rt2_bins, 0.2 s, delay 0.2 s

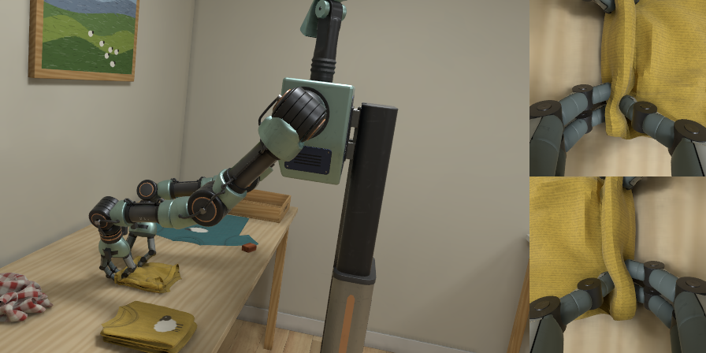R 558 -54 20, -6 39 -92, 100 2 -5, 4, tips 0 -10 142, 12 12 144, -12 12 144. L 559 52 20, -5 -39 -92, -100 2 4, 3, tips 0 9 142, 12 -11 145, -12 -12 145. Base. Camera -55 1350 646, 16 -97 -19, -97 -19 12

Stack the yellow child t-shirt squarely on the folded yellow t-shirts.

0 128 129 133 128 127 128 254 128 128 128 128 128 128 128 128 128 128 128 132 128 128 128 254 128 128 128 128 128 128 128 128 128 128 128 128
